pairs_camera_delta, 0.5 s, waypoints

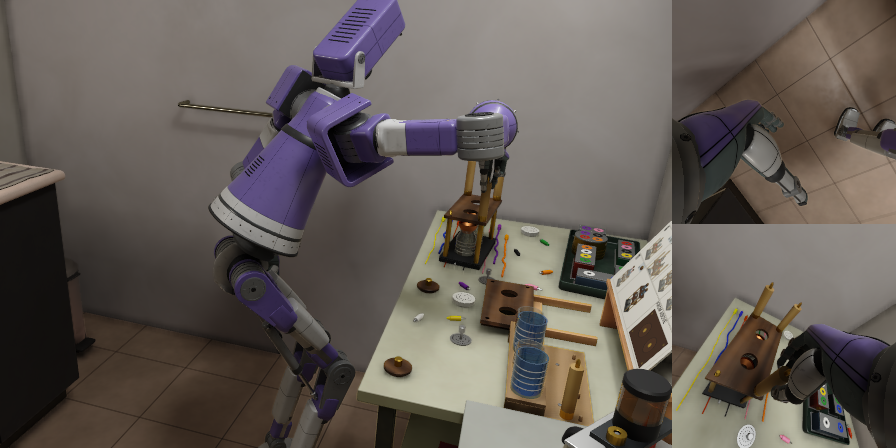R 413 -106 1689, -5 93 36, 53 -28 80, 33, tips 15 23 125, 24 70 125, 6 70 125, -10 40 65. L -248 239 2162, -28 82 -50, -4 -53 -85, 96, tips 15 12 123, 21 -106 124, 4 -106 125, -13 -107 122. Base. Camera 1512, 5 -93 -37

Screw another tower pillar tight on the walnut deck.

R: position x=+1 y=+0 z=+0 rotation rx=+2.7 ry=-49.2 rz=-19.2 grip=+1 thumb thumb_x=-1 thumb_y=+0 thumb_z=-1 index index_x=+0 index_y=+0 index_z=+0 middle middle_x=+0 middle_y=+1 middle_z=+0 ring ring_x=+0 ring_y=+0 ring_z=+1 | L: position x=+0 y=+0 z=+0 | base forward=+0 left=+0 turn_left=+0.0
